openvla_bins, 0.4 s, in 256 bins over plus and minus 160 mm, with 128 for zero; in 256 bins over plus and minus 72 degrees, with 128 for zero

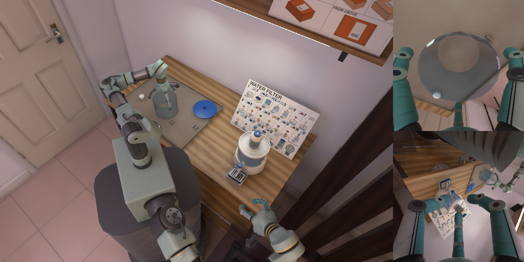R 207 296 979, -27 -19 94, -25 -93 -26, 40, tips 0 -28 147, 24 14 147, -24 14 147. L -196 -200 1563, 1 59 81, 42 73 -54, 142, tips 0 93 140, 81 -47 140, -80 -46 140. Base. Camera 1268, -2 -59 -81

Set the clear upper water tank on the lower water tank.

128 128 128 128 128 128 72 128 128 128 128 128 128 128 128 128 129 128 128 128 128 128 255 128 128 128 127 128 129 128 128 128 128 128 128
